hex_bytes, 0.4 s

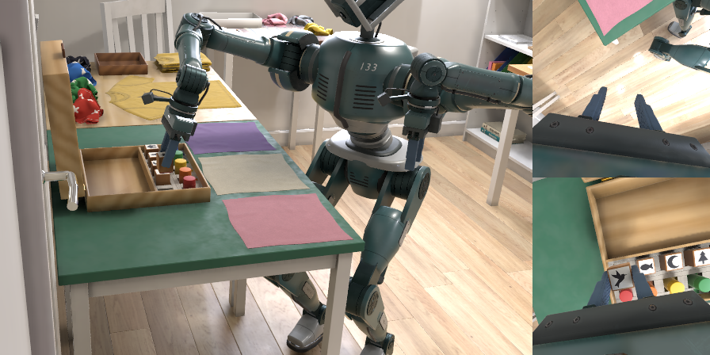R -209 659 1552, -29 95 -10, -33 0 95, 36. L 365 571 1415, 0 100 0, 42 0 91, 50. Base. Camera 1525, 2 41 91, 100 -6 0

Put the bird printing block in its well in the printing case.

7577B79DA7E67FE83EB2A8008008008008008008C5800800800
